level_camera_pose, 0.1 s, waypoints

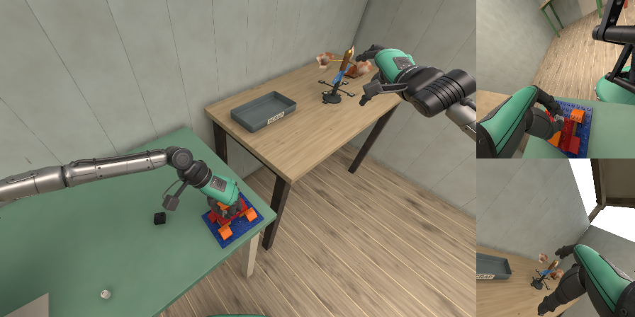R 330 258 527, 0 75 66, 0 -66 75, 96, tips 15 -12 123, 24 106 124, 7 106 125, -10 40 66, -22 39 60. L -37 535 290, 0 100 0, -98 0 18, 7, tips 14 -33 124, 23 -53 125, 7 -57 126, -10 -43 56, -22 -42 51. Base. Head 0 43. Camera 621, 0 73 68, 100 0 0
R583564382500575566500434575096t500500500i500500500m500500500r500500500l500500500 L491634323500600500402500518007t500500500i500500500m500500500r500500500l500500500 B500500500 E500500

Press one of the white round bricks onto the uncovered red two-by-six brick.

R582565382500575567499433575096r500500498l501500500 L491634323500600500401500516000t499490497i499503499m499508496l501501501 E499499
